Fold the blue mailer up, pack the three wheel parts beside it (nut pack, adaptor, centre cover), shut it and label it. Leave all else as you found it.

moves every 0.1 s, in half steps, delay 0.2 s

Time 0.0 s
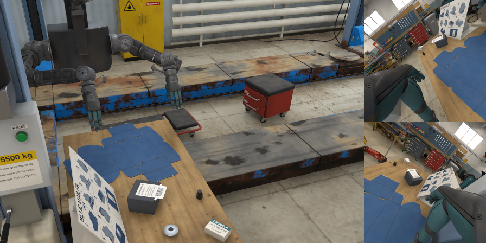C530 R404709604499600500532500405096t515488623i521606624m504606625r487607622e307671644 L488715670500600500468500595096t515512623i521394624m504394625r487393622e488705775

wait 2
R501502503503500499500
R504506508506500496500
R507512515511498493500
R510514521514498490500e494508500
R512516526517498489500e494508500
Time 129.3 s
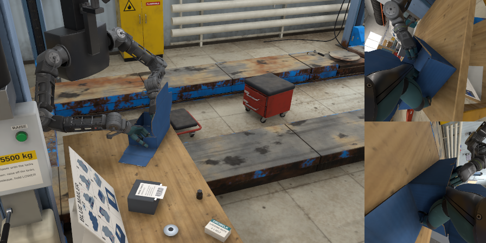C530 R457760634568566468526519595000t515536624i521549625m504549623r488546620e332721630 L471757688546588491525497597025t516466622i521426625m504426625r487431621e462719805

Lt500492498i499513498m500504499
Lt500491497i499514497m500504499
Lt500490497i499514497m500504499r500503499
Lt501489496i500515497m500504499
Lt501488496
Lt501487496i499516497m500505499
Lt501486495i499516496
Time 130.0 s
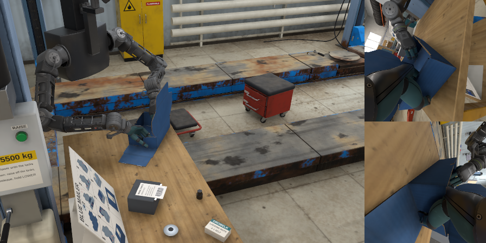C530 R457760634568566468526519595000t515537624i521549625m505549624r488546620e332721630 L471757688546588491525497597022t516465622i521427625m504428624r487432621e462719805

Ri498479489m500499500r501497499 L504504506498500499500t501485495i499517496
L506504507493500502500t501484494m500505499r501503499
L504502506492498504500i499517496
L504502506493498502500t502482492i499519495m500507498
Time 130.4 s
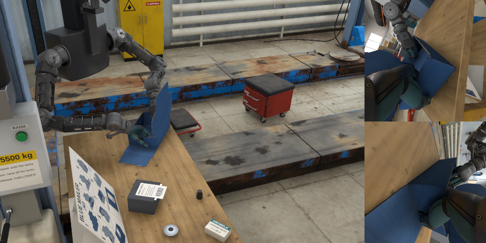C530 R457760634568566468526519595000t515537624i521549625m505549624r488546620e332721630 L471757688545588488526500597021t516464622i521427625m504429625r487432621e462719807

L503502503491500501500t502481492i499519495m500507498
L503500503490500503500
Lt503480492i500517496m500506499r500503500
L499500502t503480491i500516495m500506498r500504500
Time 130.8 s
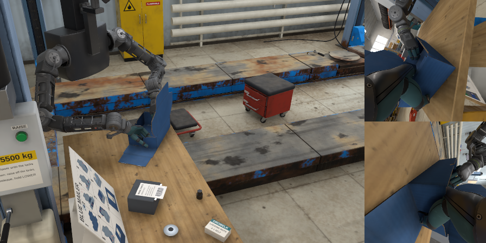C530 R457760634568566468526519595000t515536624i521549625m505549624r488546620e332721630 L472757689544588483525506597012t515460621i521434625m504433624r488433621e461719810

Lm500506499r500504499
L498498499t503482492i499514496m500505499r500502500
Lr500503499
Li499514495m501505498r500502500
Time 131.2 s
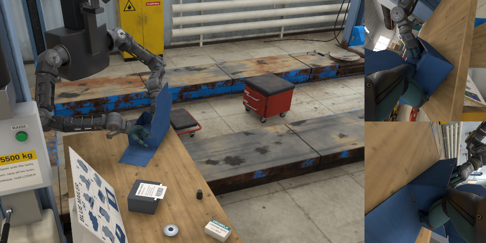C530 R457760634569566468526519595000t515536624i521549625m505549624r489546620e332721630 L472757689544588482525507597004t516457620i521438624m504436624r488435621e461719811

Lt503480491i499515495m501506498r500503499
Li499516494
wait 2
L499502497507500488500t503483492i499514495
L500504494514502473500t503487495i499511497m500504499r500502500
L500504494518504468500t502491496i499509497m500503499r500501500
